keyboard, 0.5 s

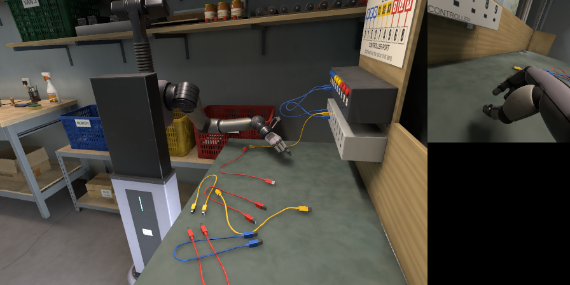R 285 466 946, 61 74 -29, -10 -30 -95, 10, tips 13 23 104, 13 56 106, 5 36 62, -8 34 55. Base. Camera 521, -3 39 92, 100 7 0

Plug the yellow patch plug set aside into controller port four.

> x1 B -145 1 0.0
